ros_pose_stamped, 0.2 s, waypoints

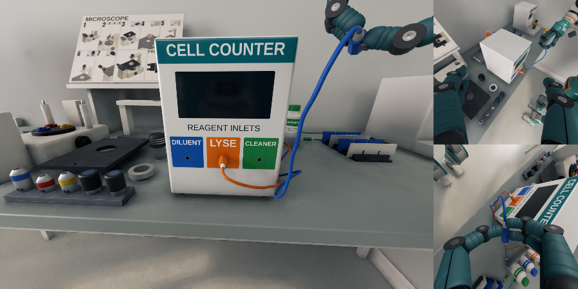R 377 -120 241, 21 48 -85, 55 66 51, 4, tips 0 -12 129, 12 7 130, -12 10 131. L 382 259 415, 46 -67 -58, -82 -57 0, 126, tips 0 75 145, 12 -74 147, -12 -74 147. Base. Camera 193 4 199, 94 5 -33, 5 -100 0
right_pose: {position: {x: 0.3768, y: -0.1196, z: 0.2408}, orientation: {x: 0.309, y: 0.911, z: 0.273, w: 0.025}}
right_gripper: {position: 0.0039}
right_thumb: {thumb_x: 0.0000, thumb_y: -0.0123, thumb_z: 0.1292}
right_index: {index_x: 0.0115, index_y: 0.0074, index_z: 0.1302}
right_middle: {middle_x: -0.0115, middle_y: 0.0101, middle_z: 0.1312}
left_pose: {position: {x: 0.3816, y: 0.2593, z: 0.4151}, orientation: {x: 0.787, y: -0.414, z: 0.405, w: 0.212}}
left_gripper: {position: 0.1261}
left_thumb: {thumb_x: 0.0000, thumb_y: 0.0751, thumb_z: 0.1454}
left_index: {index_x: 0.0115, index_y: -0.0741, index_z: 0.1465}
left_middle: {middle_x: -0.0115, middle_y: -0.0741, middle_z: 0.1465}
base: {forward: 0.0000, left: 0.0000, turn_left: 0.000}

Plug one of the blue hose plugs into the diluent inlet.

right_pose: {position: {x: 0.3691, y: -0.0689, z: 0.2372}, orientation: {x: 0.265, y: 0.938, z: 0.220, w: 0.039}}
right_gripper: {position: 0.0000}
right_thumb: {thumb_x: 0.0000, thumb_y: 0.0127, thumb_z: 0.1082}
right_index: {index_x: 0.0115, index_y: -0.0136, index_z: 0.1151}
right_middle: {middle_x: -0.0115, middle_y: -0.0139, middle_z: 0.1141}
left_pose: {position: {x: 0.3815, y: 0.2598, z: 0.4146}, orientation: {x: 0.787, y: -0.414, z: 0.405, w: 0.212}}
base: {forward: 0.0001, left: 0.0000, turn_left: 0.000}
